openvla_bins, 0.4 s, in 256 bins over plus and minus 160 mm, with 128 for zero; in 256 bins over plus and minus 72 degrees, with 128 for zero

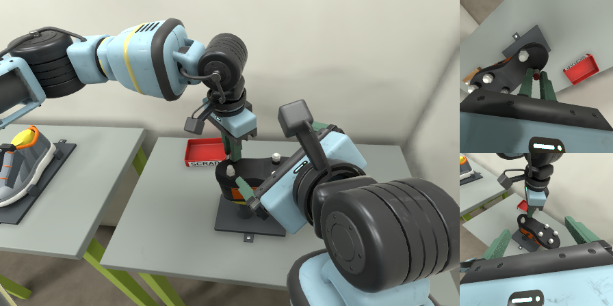R 64 5 392, -24 -25 94, 73 -68 1, 110. L 6 -2 584, 8 69 72, -58 -56 59, 15. Base. Camera 638, -9 -69 -72

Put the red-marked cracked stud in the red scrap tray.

128 128 128 128 128 128 255 128 128 128 126 112 112 18 128 128 128
